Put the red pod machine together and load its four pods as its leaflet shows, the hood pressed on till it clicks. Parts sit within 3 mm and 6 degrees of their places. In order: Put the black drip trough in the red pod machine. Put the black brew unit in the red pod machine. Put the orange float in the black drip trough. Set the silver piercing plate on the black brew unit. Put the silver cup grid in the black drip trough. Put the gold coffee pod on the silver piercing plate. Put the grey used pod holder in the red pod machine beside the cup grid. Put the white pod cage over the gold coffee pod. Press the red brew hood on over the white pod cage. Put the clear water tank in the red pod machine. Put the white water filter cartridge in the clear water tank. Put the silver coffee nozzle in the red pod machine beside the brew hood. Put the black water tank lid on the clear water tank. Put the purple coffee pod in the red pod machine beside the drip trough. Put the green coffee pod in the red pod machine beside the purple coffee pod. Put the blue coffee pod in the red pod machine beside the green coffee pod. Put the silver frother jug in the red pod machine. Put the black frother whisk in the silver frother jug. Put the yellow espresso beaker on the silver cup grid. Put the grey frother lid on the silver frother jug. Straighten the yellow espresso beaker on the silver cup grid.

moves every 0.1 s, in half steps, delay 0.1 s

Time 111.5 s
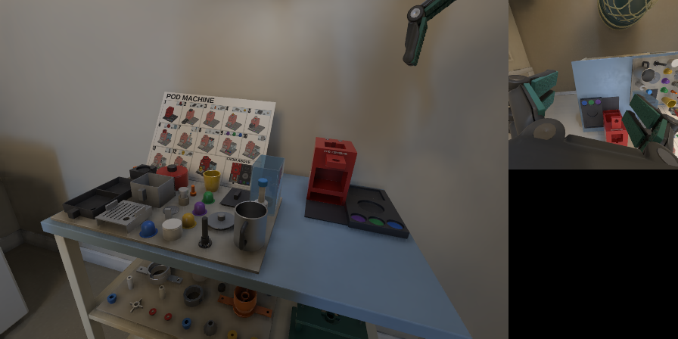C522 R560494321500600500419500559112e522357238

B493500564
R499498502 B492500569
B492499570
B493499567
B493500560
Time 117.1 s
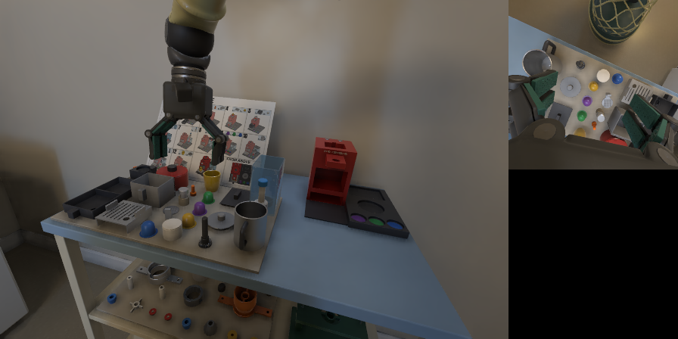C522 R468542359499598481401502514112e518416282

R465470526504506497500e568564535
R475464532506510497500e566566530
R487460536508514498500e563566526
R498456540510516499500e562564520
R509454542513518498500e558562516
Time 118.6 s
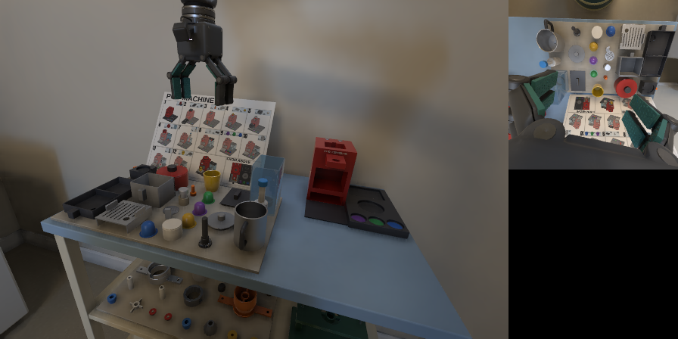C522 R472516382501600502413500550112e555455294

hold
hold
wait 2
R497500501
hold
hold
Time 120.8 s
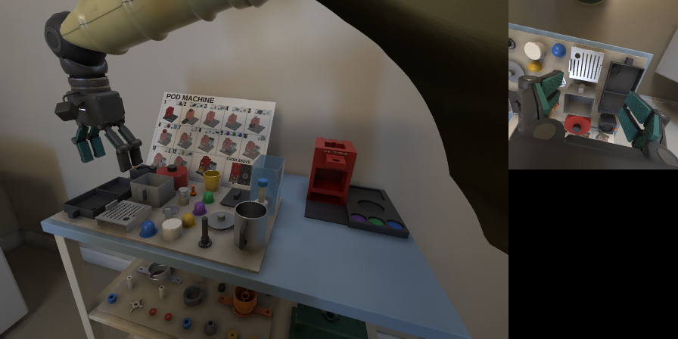C522 R422550367504600508406501534099e528462312

R421554477504490500500e437520527
R424552476504492500500e438522525
R438544480502494501500
R454532484502496501500
R477514492
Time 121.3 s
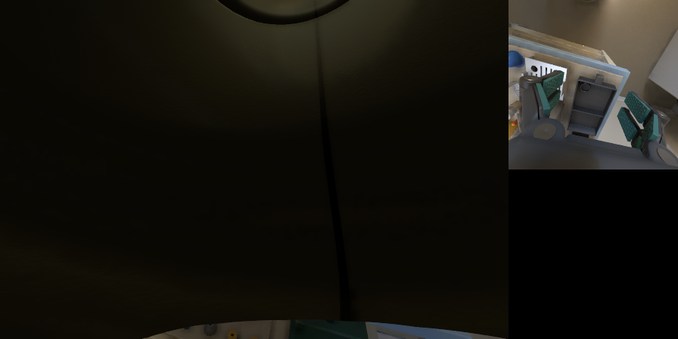C522 R403564361504599511404501527099e511467319

R492502498
hold
R500500500
R501502498500498500476
R499510493
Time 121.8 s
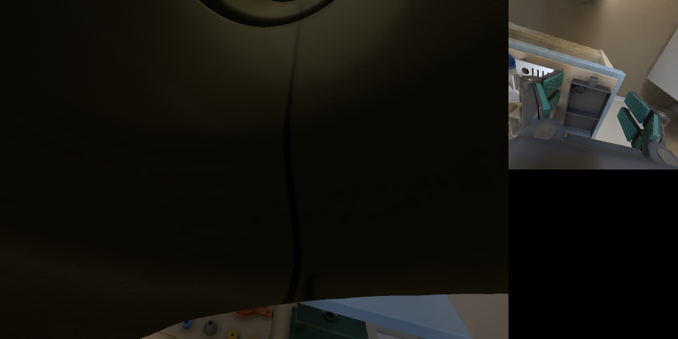C522 R401565360503599512404500527099e508468320

R499520486500500500460e500512504
R497524480500500500460
R499526481500498500460
R498530487500498500460
R498534492500500500476
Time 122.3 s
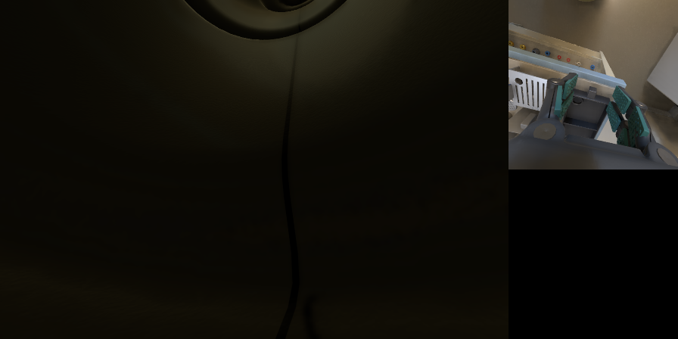C522 R401571356503599512403500526052e507470321

R500532496e499520506
R501524498
R500514500
hold
hold
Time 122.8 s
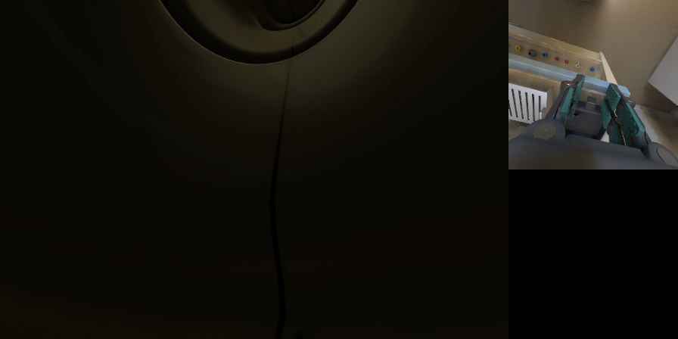C522 R400578355503599512403500526040e506473322

R500498500500500500467
hold
R500500500
hold
hold
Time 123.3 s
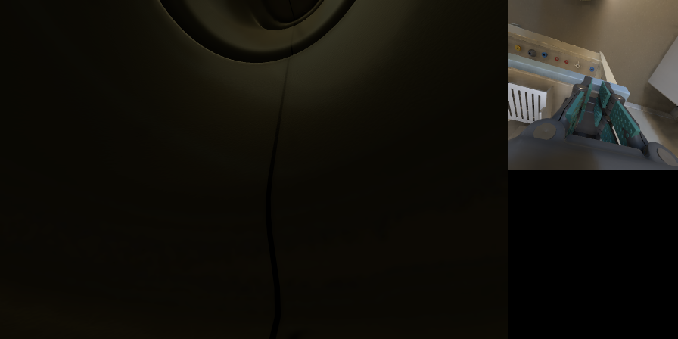C522 R400578355503599512403500526015e506473322

hold
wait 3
R504476497
R507448495e517474489
R519424490e530464482
R532418483e544452474
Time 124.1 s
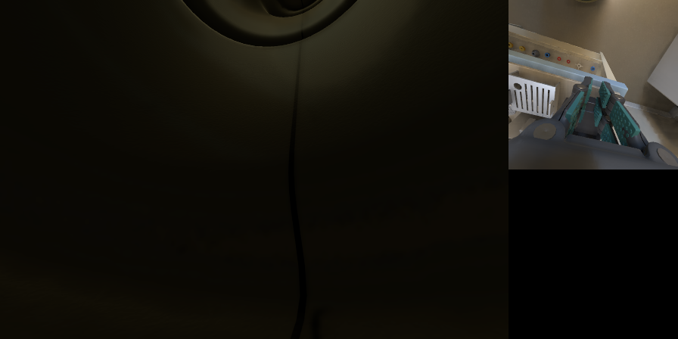C522 R402570354503599512403500526015e508471321

R551432473e559454468
R568452464e569462465
R584468460e583470461
R595476456e593476455
R599480454e596482450
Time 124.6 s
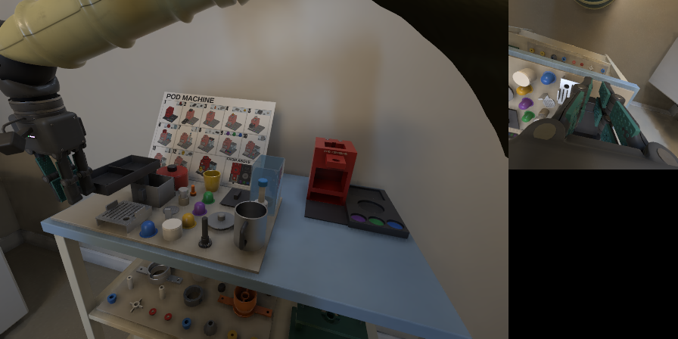C522 R420556346503599512403499526015e526460312

R599482454e596484446
R599482457e594486442
R600480459e595490436
R600480459e593494430
R601482462e593498426
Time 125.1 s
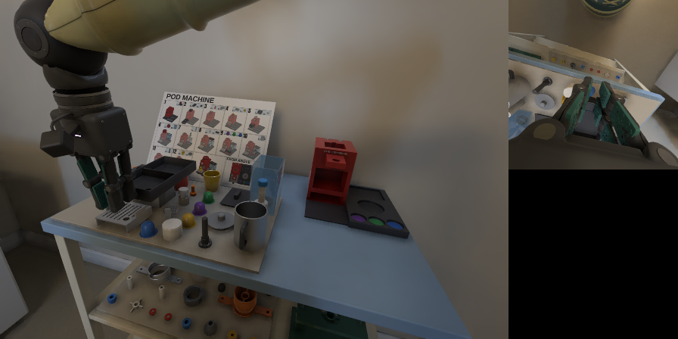C522 R447551334502599512403499526015e553456296

R602480465e592502420
R603482466e590506415
R606482469e586510410
R606480474e583516407
R607482477e578522404
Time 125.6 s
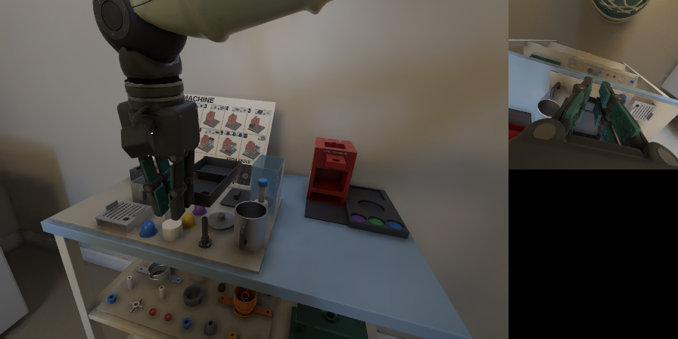C522 R476545325502599512403499526015e579458273

R606484481e572528403
R608486486e567532402
R609488494e558534407
R609492501e550538413
R607500509e542542423
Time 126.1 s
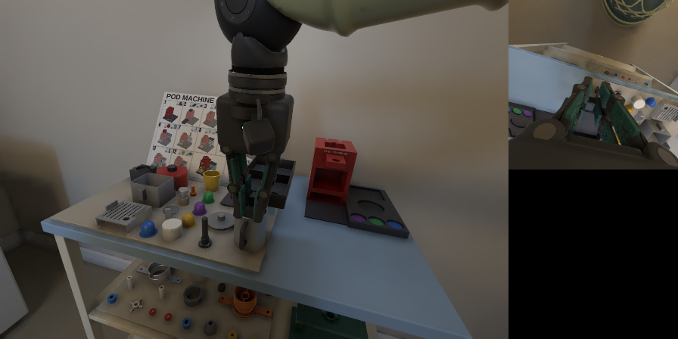C522 R506542321502599512403499526015e599466246

R600518518e533542440
R591538525e526542457
R580556533
R572570540501500498500
R563576548
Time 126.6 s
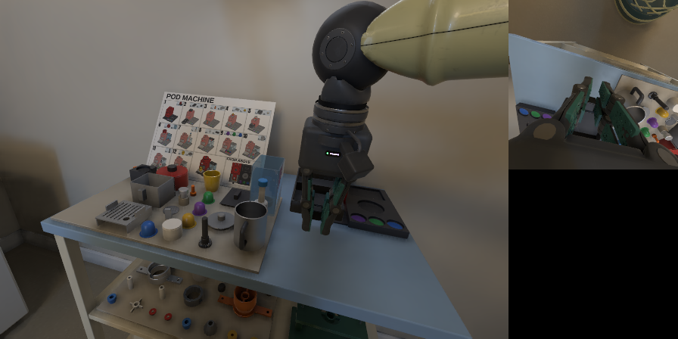C522 R531551327502599511403499526015e608478231

R556578551e502530517
R548576554e499530527
R539574553e496524532
R526564548e492516535
R515548540e493512530
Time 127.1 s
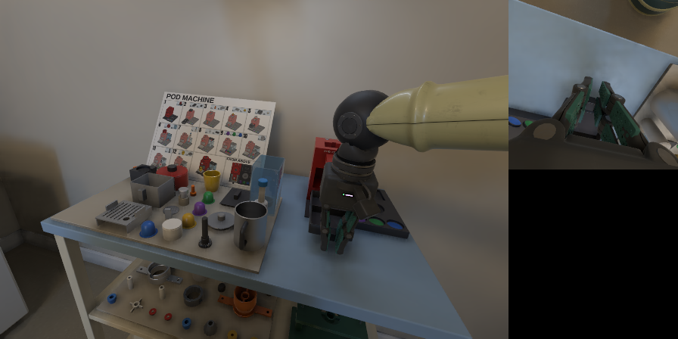C522 R544572341502599511403500526015e608485237

R506524522
R501506507
hold
hold
R501502507
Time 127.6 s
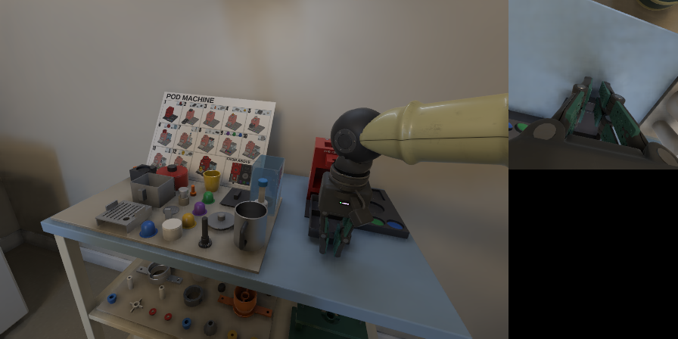C522 R545577345503599512403500526015e607487241

R502504513
R500504516
R501502519
R503500520501500498500
R504498518
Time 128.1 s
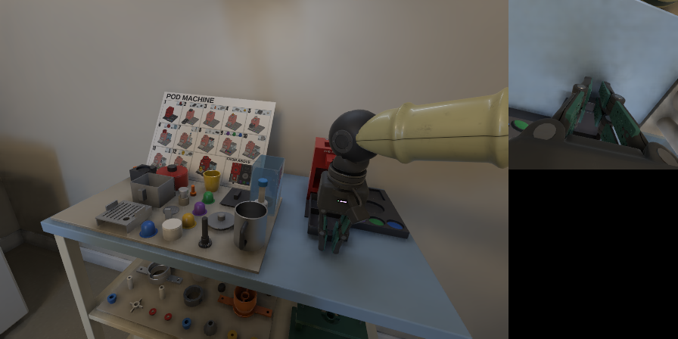C522 R546578349503599512403500525015e606487244

R503498511
hold
hold
R497498501
hold
hold
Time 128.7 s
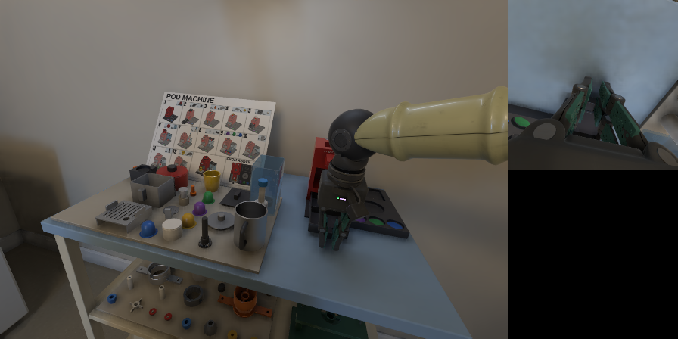C522 R547578351503599512403500526015e605486246

R506498519
R510498540e490504526
R511500550500500500500
R513500551
R510498544
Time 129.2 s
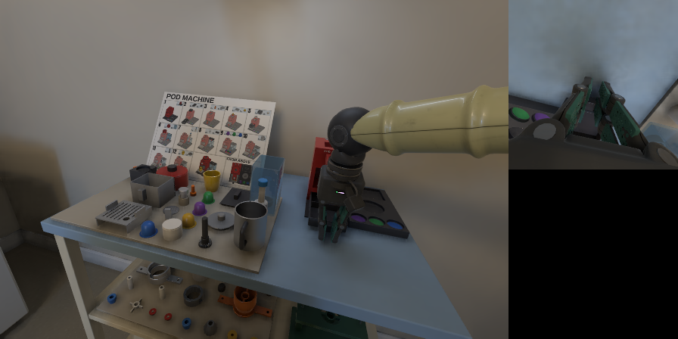C522 R548578359503599511403500525015e603486251

R507500536500500500500
R506500526
R506498519e496508511
R501500510e499510506
Re499502502
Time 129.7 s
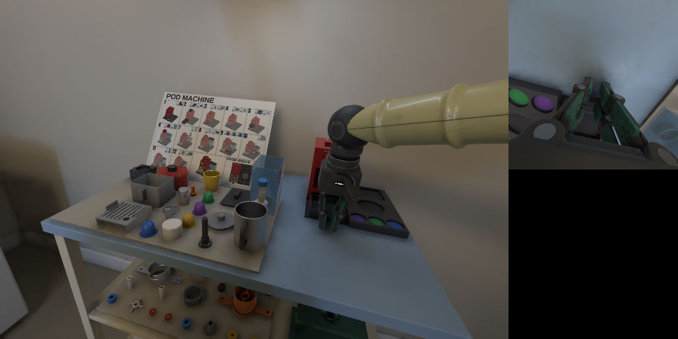C522 R551578368503599511403500525015e600486257

hold
hold
R500498500500500500510
hold
hold
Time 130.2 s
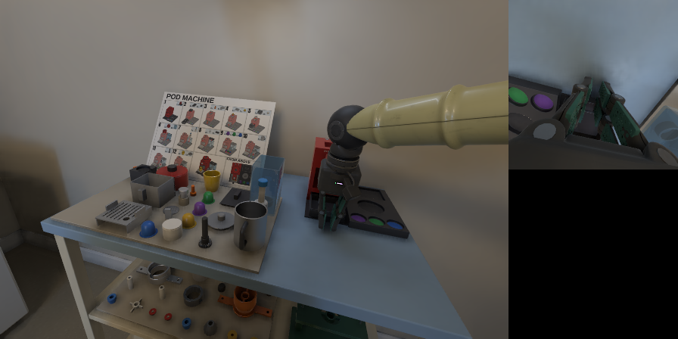C522 R551578368503599511403500526016e600487258

hold
hold
hold
R496482491
R493464484
R483446489500496500500
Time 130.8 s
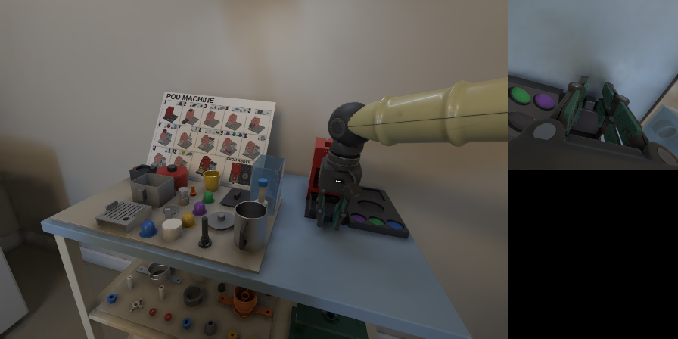C522 R551576367503599511403500526025e600486257

R473434499500492500506e494474499
R462424511497488501500e487472511
R453416520497484501507e480470523
R445414522498482499500e475464529
R440418522498482499506e471464532
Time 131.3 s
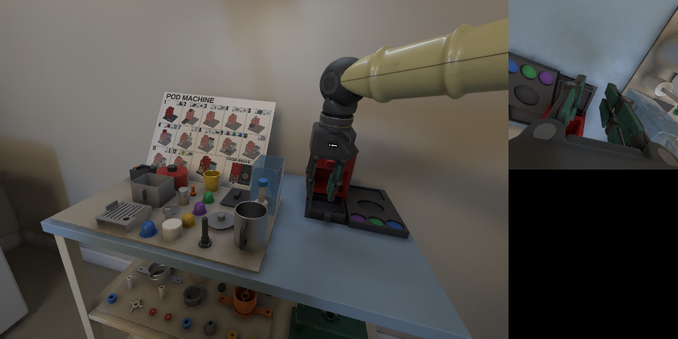C522 R541556369501599511401500515035e598479258

R434436525497478501500e467470539
R426458530497474501507e461476549
R415478533498472499500e456484558
R405492536498470499508e450490566
R402498537497468501500e447496567
